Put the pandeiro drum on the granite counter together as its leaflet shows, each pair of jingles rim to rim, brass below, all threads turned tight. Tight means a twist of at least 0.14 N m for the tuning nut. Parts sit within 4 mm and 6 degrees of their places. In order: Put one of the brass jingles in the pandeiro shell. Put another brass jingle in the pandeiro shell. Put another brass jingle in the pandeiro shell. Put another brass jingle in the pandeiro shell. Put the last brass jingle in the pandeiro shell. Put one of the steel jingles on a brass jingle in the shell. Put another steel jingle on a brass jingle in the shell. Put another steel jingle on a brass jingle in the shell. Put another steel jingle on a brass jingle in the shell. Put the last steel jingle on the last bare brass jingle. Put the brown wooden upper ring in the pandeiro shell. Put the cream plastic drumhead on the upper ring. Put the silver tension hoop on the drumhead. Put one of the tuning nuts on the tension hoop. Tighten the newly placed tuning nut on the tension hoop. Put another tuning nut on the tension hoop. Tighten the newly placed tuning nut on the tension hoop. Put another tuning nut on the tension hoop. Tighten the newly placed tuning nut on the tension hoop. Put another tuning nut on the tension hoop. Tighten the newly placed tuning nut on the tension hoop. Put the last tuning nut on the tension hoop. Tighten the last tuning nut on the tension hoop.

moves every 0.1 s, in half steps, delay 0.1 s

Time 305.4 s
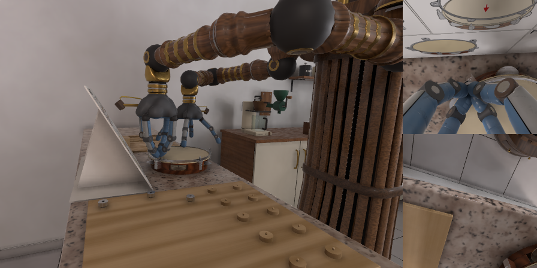C509 R485552517500600497494497400196t500363659i638500662m500639661r362500662e516470618 L466544434499600500409500542001t500509677i511494678m495489678r488502678e543465365

Rm500493504 L502500501t500502498i496504495m504503495r504498495
Lt500512501i510504499m504490500r491498500
L504498502500500500500t500514502i513504501m504488502r488498501
Li512503502m502489503
Li507502502r494500502
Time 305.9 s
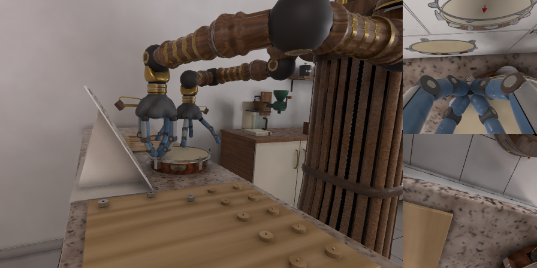C509 R485552517500600496494496400196t500363659i638500662m501638662r362500662e516470618 L465544435500600500409500542017t500519678i517498677m500483677r483500677e543465365

hold
L503500499500494500500
L503500499500462500500e498502504
L503500499500430500500
Rm499495503 L503500499500416500500e498504504
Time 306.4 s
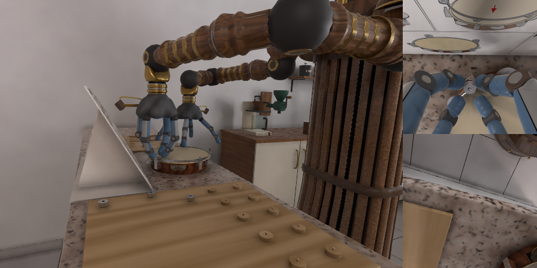C509 R485552517500600496494496400196t500363659i638500662m500638662r362500662e516470618 L466543435500600500405500530028t500524679i524500679m500477679r476500679e543465365

L503500499500414500500
Rm499496503 L503498499500414500500e499498502
L503500499500420500500
L501498498500450500500
hold
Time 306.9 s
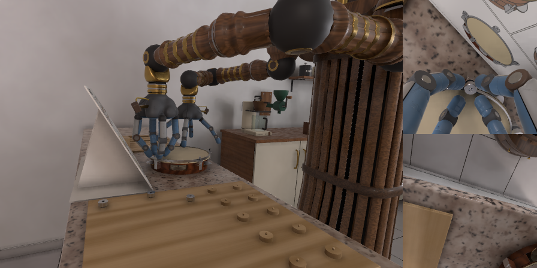C509 R485552517500600496494496400196t500363659i638500662m500638661r362500662e516470618 L466544434500600500413500451028t500524679i524500679m500477679r476500679e543465365

hold
hold
L503500499t500495500i495500500m500505500r505500500
L501502498
Lt500495500i495500500m500505500r505500500
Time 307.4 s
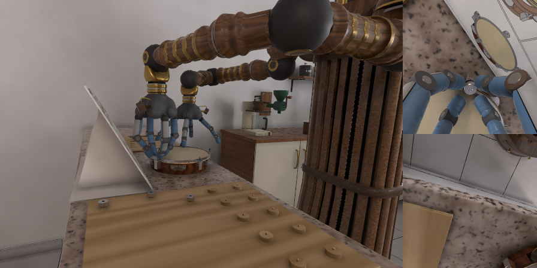C509 R485552517500600496494496400196t500363659i638500662m500639661r362500662e516470618 L465544434500600500416500445024t500522679i522500679m500478679r478500679e543466365

Lt500495500i495500500m500506500r506500500
Lt500495500i495500500m500506500r506500500
Rm499494504 Lt500495500i495500500m500506500r506500500
Lt500495500i494500500m500501499r501500499
Lt500497498i495500497m500506496r506500496
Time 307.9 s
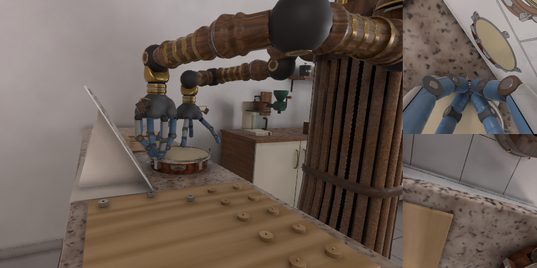C509 R485552517500600496494496400196t500363659i638500662m500639661r362500662e516470618 L465544434500600500416500445011t500515679i516500680m500484680r485500680e543466365

Rm500494504 L503504497t500496497i492500495m500510495r509500495
L503508499500502500500t500495497i492500495m500510496r510500496
L503512499500514500500i492500496m500509496r509500496
L502516496500532500500t500495498i491500496m500510496r510499496
L502518496500560500500t500494497i490500495m500510495r511499495e498506504
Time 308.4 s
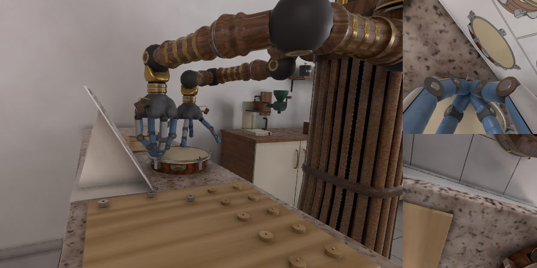C509 R485552517500600497494496400196t500363659i638500662m500638661r362500662e516470618 L465544435500600500412500452003t500512678i512500678m500489678r488501678e543466365

L502518496500580500500i489500494m500512494r512499494e498506504
L502520496500570500500t500493496i488501493m501512493r513499493e498512504
L502524496500550500500t500492495i487501492m501513492r514499492e498514504
L502526496499540502500i486502491m502515491r515498491e499512502
L502526496500540500500t500491494i484502490m502516490r516498490e498510504
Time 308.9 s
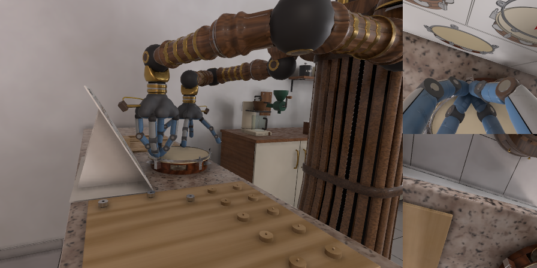C509 R486552517500600496494496400196t500363659i638500662m500638661r362500662e516470618 L466544434500600500400500508002t500511677i512498678m498489678r489502678e543466365

L502524496498540499500t500490494i483503490m502517490r517498490
L501524498498538499500i482503489m503518489r519498489
L501524498500538500500t500489493i481504488m503519488r520497488
L502524496500538500500t500488493i480504487m504520487
Rm501494504 L501524498499534502500i479504487m504521487r522498487
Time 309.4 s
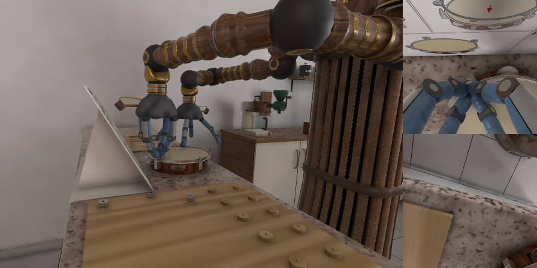C509 R485552517500600496494496400196t500363659i638500662m500638661r362500662e516470618 L466544434500600500410500543001t500510677i512495678m496490678r489502678e543465365

L501524498499526502500t500487492i478505486m504522486r523498486
L501524498500516500500t500486491i477505485m504523485r524498485
Li476505484m504524484r525498484
hold
hold
L501512498t500487492i478504486m504521486r523498486e496500505
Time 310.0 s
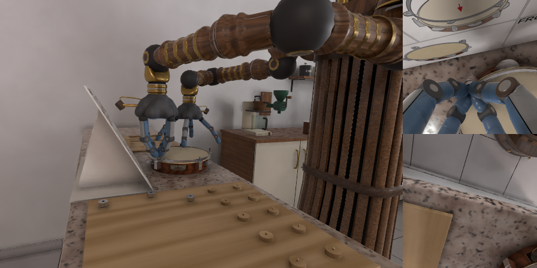C509 R485552517500600496493496400196t500363659i638500662m500638661r362500662e516470618 L466544434500600500418500557000t500510677i512495677m496490677r489502677e543466365

L501502498t500497496i490504493m504509493r510498493e496494505
L501500498t500508500i506504499m503493499r494498499
Lt500513502i512504501m503486501r488498501
Rm499493505 L503498499
Lm501491503r491499503
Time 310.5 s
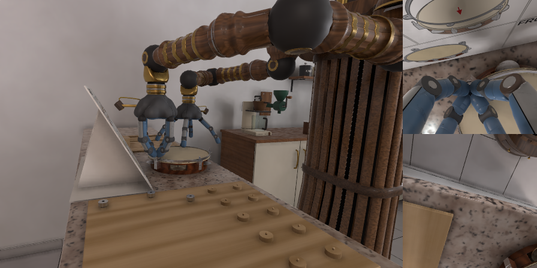C509 R485552517500600496494496400196t500363659i638500662m501638661r362500662e516470618 L465544434500600500418500557012t500517677i515499676m499485676r485501676e543465365

Rm498493505
hold
L503498499
L503494499
L503488499500498500500
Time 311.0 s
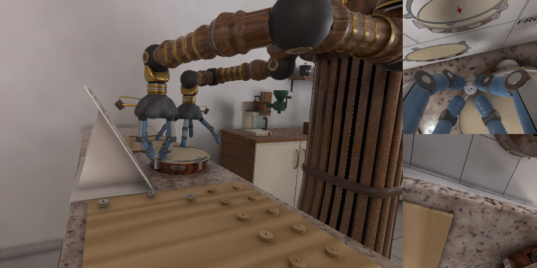C509 R485552517500600496494496400196t500363659i638500662m500639661r362500662e516470618 L465543434500600500418500557028t500523679i523500678m500476679r476500679e543465365

L503480497500488500500
L508476492500476500500
L513480480500458500500
L518486469500440500500e515492476
L522490464500434500500e518492473
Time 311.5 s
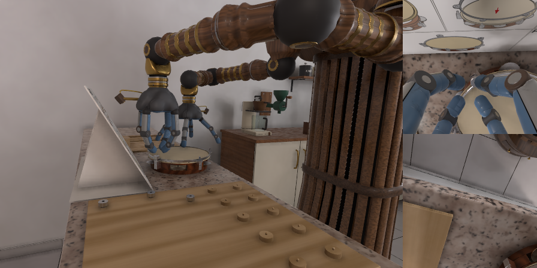C509 R485552517500600496494496400196t500363659i638500662m500639661r362500662e516470618 L467539431500600500406500534028t500523679i523500678m500476679r476500679e545463363

L524494465500434500500e521496472
L522498464500434500500e521502472
L523498462501434498500e520502474
L523498462501434498500e523500473
Rm500492505 L523500462500434500500e523502473
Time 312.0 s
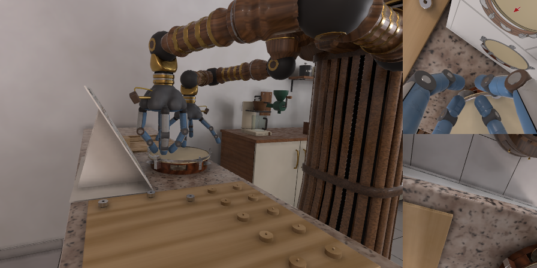C509 R485552517500600497494497400196t500363659i638500662m500639661r362500662e516470618 L473537421500600500405500470028t500523679i523500678m500476679r476500679e552461354

Re481496483 L523498462500434500500e522498475
L523498462501434498500e521498476
L523498462501434498500e524502475
L523498462500434500500e523498477
L523500462500434500500e523502477
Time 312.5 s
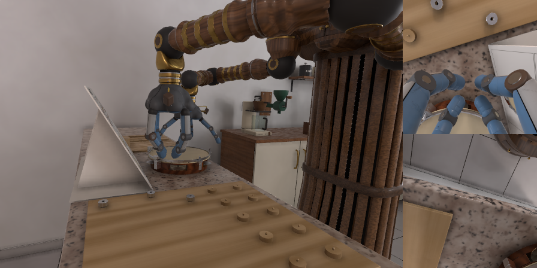C509 R485552517500600496494496400196t500363659i638500662m500638662r362500662e516470618 L479537410499600500442500418028t500523679i523500678m500476679r476500679e559460345

L523502462501434498500e522504479
L523504462501434498500e525502478
L523508462498436499500e524502480
Rm500494504e479492482 L522508464498436499500e523506482
L522508464500434500500e524510480
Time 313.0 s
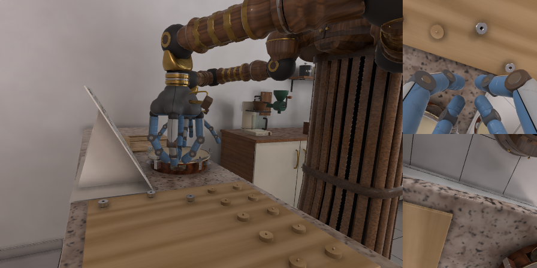C509 R485552517500600496494496400196t500363659i638500662m500638662r362500662e516471619 L485539400499600500503500400028t500523679i523500678m500476679r476500679e567460338

L522510464500434500500e526508481
Rm499494504 L522514464501434498500e526508481
L522512464501434498500e526510481
L522510464500434500500e525506483
L521512466500434500500e524506484
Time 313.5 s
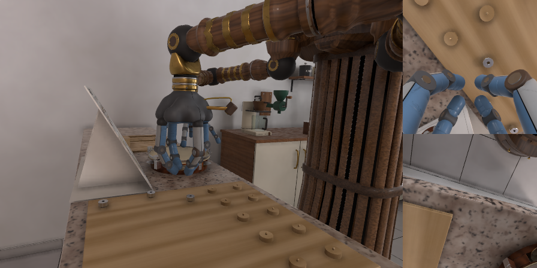C509 R485552517500600496494496400196t500363659i638500662m500638662r362500662e516470618 L490542390500600500563500422028t500523679i523500678m500476679r476500679e575462332

L519510467500434500500e524506484
L517510470500434500500e521508487
L514508478500436500500e515508491
L511506485500448500500
Rm500495504 L508504491500464500500
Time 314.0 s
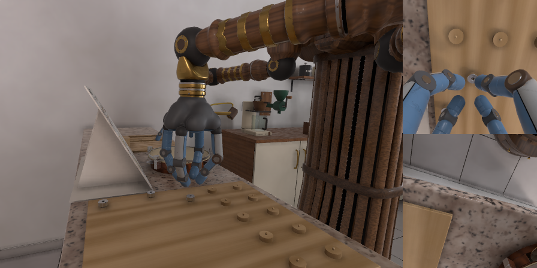C509 R485552517500600496494496400196t500363659i638500662m500638662r362500662e516470618 L494545383500600500597500474028t500523679i523500678m500476679r476500679e582463327

L504500495500480500500
hold
hold
L503500499
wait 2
L504514500
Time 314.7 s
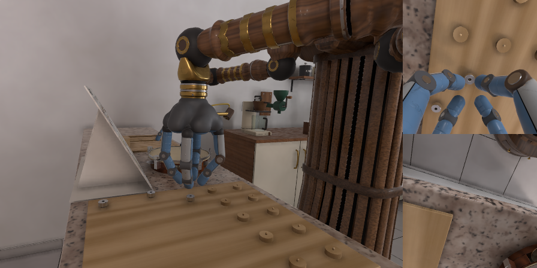C509 R485552517500600496494496400196t500363659i638500662m500639661r362500662e516470618 L495545382500600500599500486028t500523679i523500678m500476679r476500679e583464327

Rm500493505 L504528500
L503534499
L503532499
L502528501e497512503
L502518501
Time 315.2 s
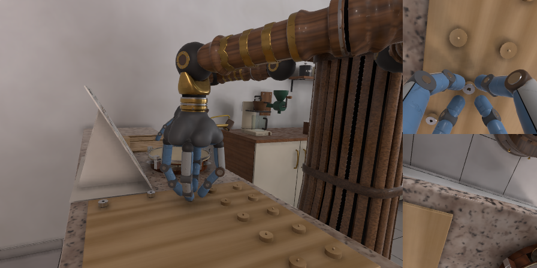C509 R485552517500600496494496400196t500363659i638500662m500639661r362500662e516470618 L495553382500600500599500486028t500523679i523500678m500476679r476500679e583468327

L503508499
hold
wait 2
Lt500495500i496500501m500506500r506500500
hold
Lt500495500i495500500r506500499
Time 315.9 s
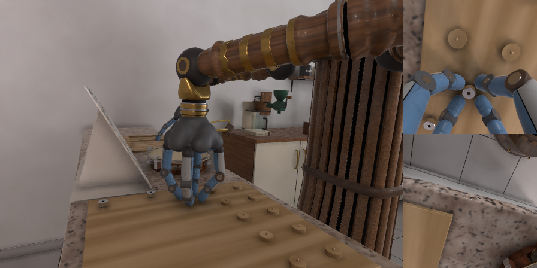C509 R485552517500600496494496400196t500363659i638500662m500639661r362500662e516470618 L495555382500600500599500486026t500523679i523500679m500477679r477500679e583469327

Lt500495500i494500499m500506499r507500499
Lt500495500i494500500m500506500r506500500
Rm500492505 Lt500499499i499500499m500502499r501500499
Lt500497497i495500496m500507496r505500496
Lt500494496i490500494m500511493r510500493
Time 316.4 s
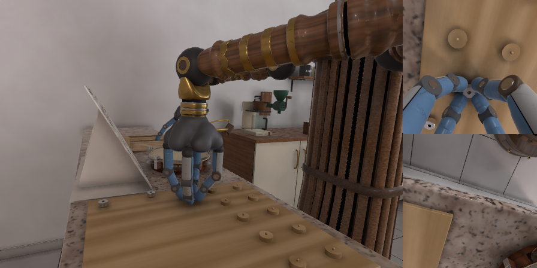C509 R485552517500600496494496400196t500363659i638500662m500638661r362500662e516470618 L495555382500600500599500486015t500517680i518500680m500482681r483500680e583469327

Rm500493504 L502494501500498500500i491500495m500510494
L502482501500496500500r509500496
L501468503500482500500
L501456507500456500500
L504452526500440500500e486478507
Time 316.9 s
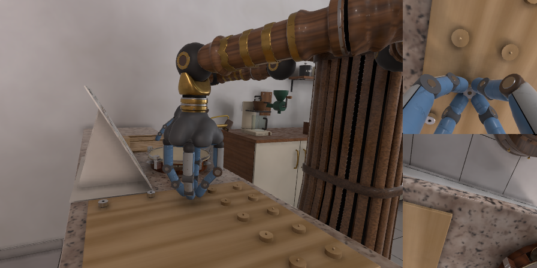C509 R485552517500600496494496400196t500363659i638500662m500637662r362500662e516470618 L495551382500600500600500493014t500517679i517500678m500483679r484500679e583467327

L508454552500438500500e474476515
Rm500495503 L509460569500438500500e468482519
L508470578500436500500e462488523
Rm500496503 L508476582501436498500e457492529
L510480583503436499500e459494528
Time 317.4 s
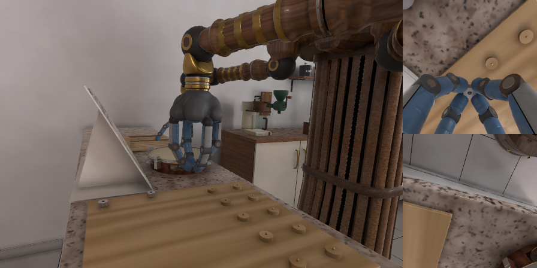C509 R485552517500600496494496400196t500363659i638500662m500637662r362500662e516470618 L497540397499600499586501551014t500517679i517500678m500483679r484500679e577462330

L510486583502436501500
L510488583500436500500
L510490583500436500500
L511494581502436501500e454500541
L510496572502438501500e459494539
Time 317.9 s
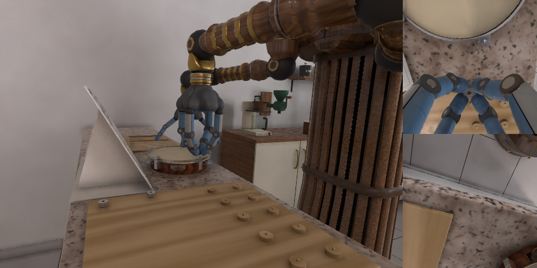C509 R485552517500600496494496400196t500363659i638500662m500638661r362500662e516470618 L499536420500600499540501592014t500517679i517500678m500483679r484500679e565461340

L508496558500438500500
L508496543502440501500
L507496529502448501500m499508496r509501495
L504498515503464499500
L502498505502484501500e496500505
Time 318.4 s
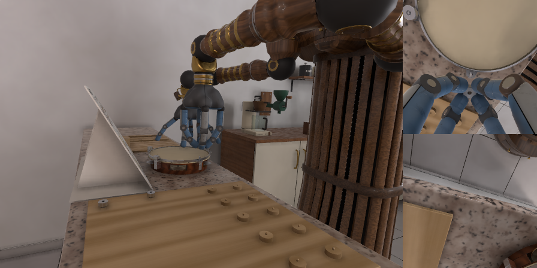C509 R485552517500600496494496400196t500363659i638500662m500638661r362500662e516470618 L500536435500600500484500599014t500517679i517500678m500483679r484500679e557460348

L503498499500496500500
hold
L503500499
Rm499495504
hold
L498508499500498500500
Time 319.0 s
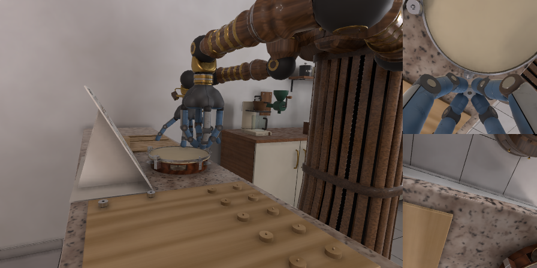C509 R485552517500600496494496400196t500363659i638500662m500639661r362500662e516470618 L501536436500600500477500597014t500517679i517500678m500483679r484500679e556460348

Rm499494504 L494516499500496500500
L496522498
Rm500493504 L501522498
L503518499
L503512499
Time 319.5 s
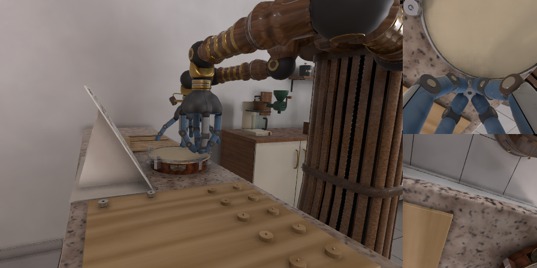C509 R485552517500600496494496400196t500363659i638500662m500638661r362500662e516470618 L499540436500600500475500597014t500517679i517500678m500483679r484500679e556463349

L503508499
L503508499
L502510501e497500503
Rm500495503 L500512500
L501508498
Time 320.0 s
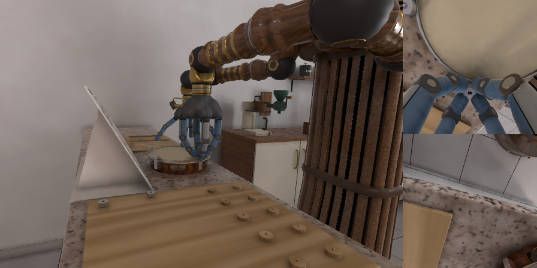C509 R485552517500600496494496400196t500363659i638500662m500637662r362500662e516470618 L499544436500600500475500597014t500517679i517500678m500483679r484500679e556464349

L503504499
Rm500496503
hold
hold
hold
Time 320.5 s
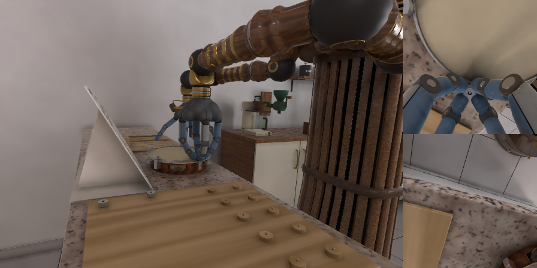C509 R485552517500600496494496400196t500363659i638500662m500638661r362500662e516471618 L499545436500600500475500597014t500516679i517500678m500483679r484500679e555465349

L503498499500538500500
L503498499500578500500e497496501
L503498499501592503500
L503498499502592501500i493501497r510499495e499496502
L501498498500590500500
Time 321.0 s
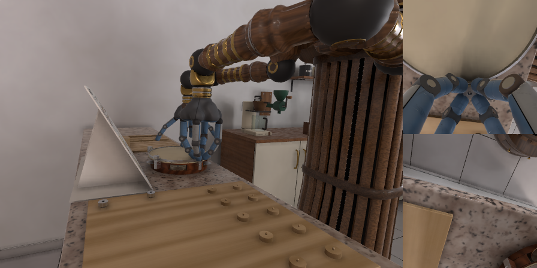C509 R485552517500600496494496400196t500363659i638500662m500639661r362500662e516471618 L499545436499600500531500595014t500516679i517499678m499483679r483501679e556465349

L500498500500592500500
L502498501500592500500m501509495e497500503
L502498501500592500500
L502498501500592500500e497498503
L502498501500592500500
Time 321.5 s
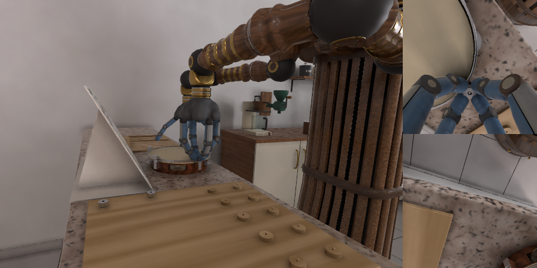C509 R485552517500600496494496400196t500363659i638500662m500639661r362500662e516471618 L499545436500600500593500536014t500516679i517499679m498483679r483500679e555464349

Rm500494504 L502498501500592500500m505509496e498498504
L504498502502592501500
L504498502502592501500e499498502
L504500502500592500500
L502498501500592500500e496498505
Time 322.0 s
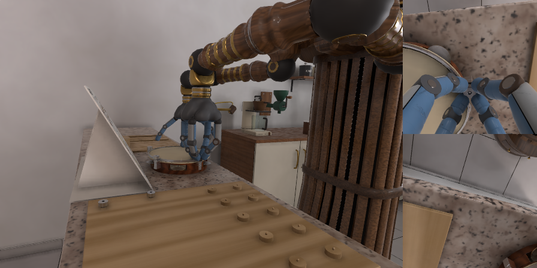C509 R485552517500600496494496400196t500363659i638500662m500638662r362500662e516471618 L499545436500600500586500450014t500517679i517500679m498483679r484500679e556463349

L503498499500592500500
L503498499499592502500e497498503
L503498499499590502500
Re479496482 L503498499500590500500i492500496m504508496r509498495e497496503
L503498499500592500500
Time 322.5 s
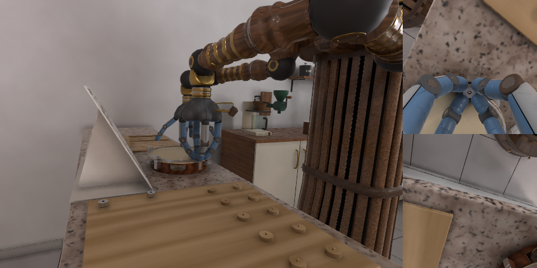C509 R485552517500600496494496400196t500363659i638500662m500638662r362500662e516470618 L499545436500600500515500401014t500517679i518500679m499483679r484500679e555463349

L503498499500592500500e500498500
L503500499500592500500m508509495
L504500500500592500500r507499496e496502505
L505498498500592500500
L505498498500592500500t499495497i489501494r505500497e500496500
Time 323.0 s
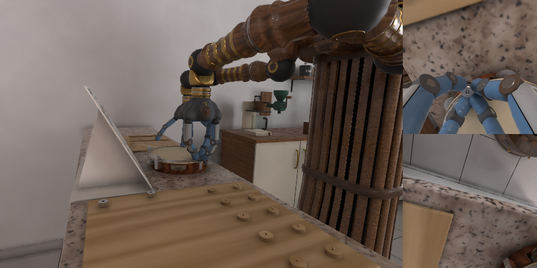C509 R485552517500600496494496400196t500363659i638500662m500638661r362500662e516470618 L499545436500600500433500426012t500515678i520500680m494484679r486499677e555462349

L503500497500592500500
L502500494499592502500e500502500
L502500494499592502500i489498495r505501498
Rm499494504 L502500494500592500500e496498505
L502500494500592500500
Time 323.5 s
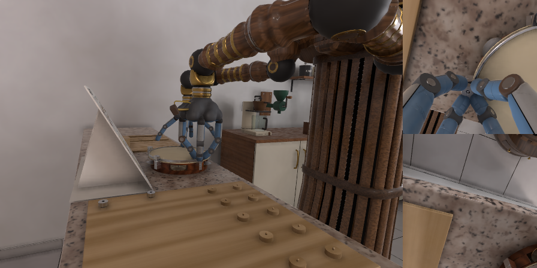C509 R485552517500600496494496400196t500363659i638500662m500639661r362500662e516470618 L499545437500600500400500507012t500515678i520501680m496484679r486499677e555462349

L502500496499592502500i488497494r505502497e500498500
L502500496499592502500
L500500496500584500500e500498500
L500500496500550500500
L499500497499516502500t500496498r504502498
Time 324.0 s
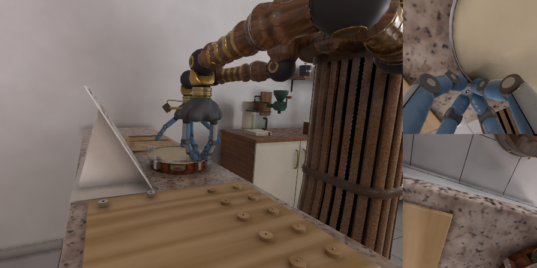C509 R485552517500600496494496400196t500363659i638500662m500639661r362500662e516470618 L500545436500600500437500578012t500515678i520501680m497483679r486499677e555461349

hold
L501500498500500500500
Rm500493505 Li487497493m508509495r503502498
hold
Lt500497499i490497495m504507497r502502499
Rm500493505 L501496498t500499500i497499499m502502499r501500500
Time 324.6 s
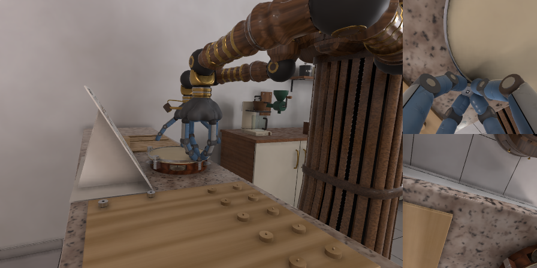C509 R485552517500600496494496400196t500363659i638500662m500639661r362500662e516470618 L500545436500600500441500580013t500515678i520500680m497483679r486500677e555461349

L501494498500496500500t500501500i501500500m500499500r499500500
Rm500492505 L501494498500486500500t500501500i502500500m501499500
L501496498500470500500t500502500i502500500m501498500r498500500
L503498499500442500500t500503500i503500500m501498500r498500500
L503500499500418500500t500505500i504500500m500496500r496500500e500500500
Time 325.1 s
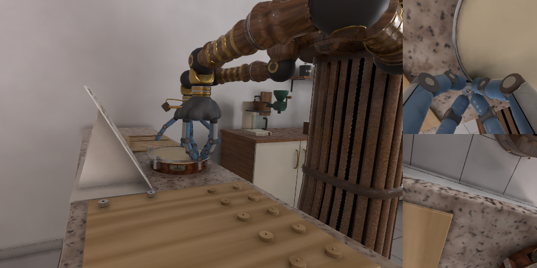C509 R485552517500600496494496400196t500363659i638500662m500638661r362500662e516470618 L499544436500600500427500568017t500517678i522500680m497481679r484500678e555461349

L503500499500410500500m500496500r496500500
L503498499500408500500t500503500i501500499m502497500r495500501
L503498499500408500500e497500501
L503500499500408500500t500501500i499500499m503499500r497500501
L502500501500408500500e498500504
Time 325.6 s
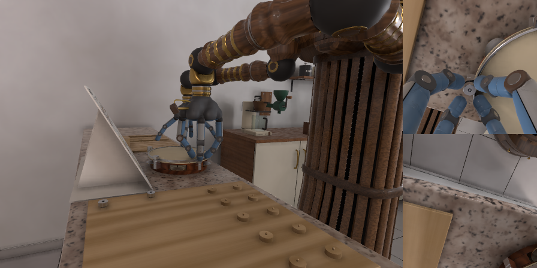C509 R485552517500600497494497400196t500363659i638500662m500638662r362500662e516470618 L499544436500600500401500487025t500522678i524500679m498477679r479500678e556461349

L503502499500408500500
L503496499498408499500
L503496499500408500500e497498503
L502500501500408500500
L503500499500408500500e498502504
